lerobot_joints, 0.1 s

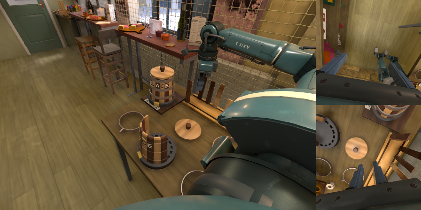R joints 90 95 -84 99 -89 96 -30, 342 -538 1087, 0 1 -100, 55 -83 0, 26. L joints -6 124 22 95 126 -100 17, 372 412 1297, 0 0 -100, 0 -100 0, 110. Torso joints 487. Base. Head -43 41. Camera 91 -57 1423, 55 -51 -66, -68 -73 0
{"right_j1.pos": 89.7, "right_j2.pos": 95.0, "right_j3.pos": -83.8, "right_j4.pos": 98.9, "right_j5.pos": -88.8, "right_j6.pos": 95.9, "right_j7.pos": -29.5, "right_grip.pos": 24, "left_j1.pos": -5.6, "left_j2.pos": 124.4, "left_j3.pos": 22.3, "left_j4.pos": 94.8, "left_j5.pos": 126.0, "left_j6.pos": -100.0, "left_j7.pos": 16.7, "left_grip.pos": 100, "t1.pos": 486.9, "forward.pos": 0.0, "left.pos": 0.0, "turn_left.pos": 0.0, "pan.pos": -43.0, "tilt.pos": 41.2}

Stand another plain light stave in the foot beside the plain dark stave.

{"right_j1.pos": 90.3, "right_j2.pos": 96.2, "right_j3.pos": -84.5, "right_j4.pos": 88.9, "right_j5.pos": -90.6, "right_j6.pos": 95.7, "right_j7.pos": -25.7, "right_grip.pos": 24, "left_j1.pos": -5.6, "left_j2.pos": 124.5, "left_j3.pos": 22.3, "left_j4.pos": 94.8, "left_j5.pos": 126.1, "left_j6.pos": -100.0, "left_j7.pos": 16.7, "left_grip.pos": 100, "t1.pos": 487.0, "forward.pos": 0.0, "left.pos": 0.0, "turn_left.pos": 0.0, "pan.pos": -42.9, "tilt.pos": 41.2}
